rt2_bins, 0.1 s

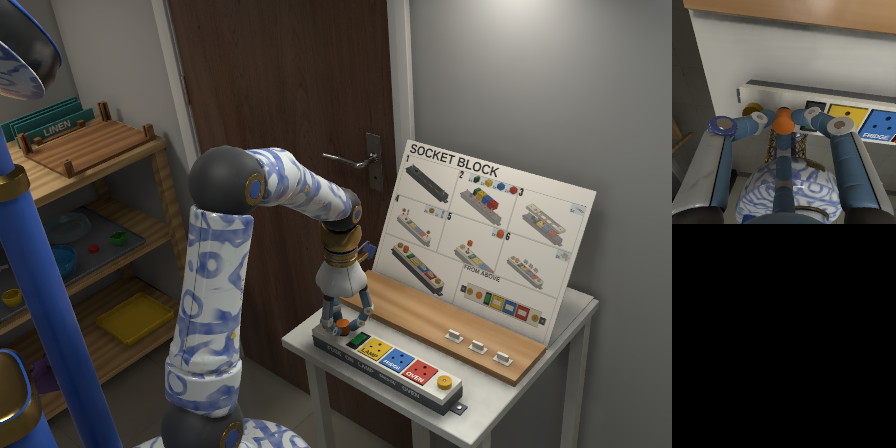R 406 201 64, -5 5 -100, -15 -99 -4, 20, tips 0 -19 146, 16 9 146, -15 8 146. Base. Camera -102 -731 934, 41 75 -52, 84 -53 -10

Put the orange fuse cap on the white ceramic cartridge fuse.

0 128 128 128 128 128 92 245 128 126 129 129 130 129 125 129 130 128 128 128
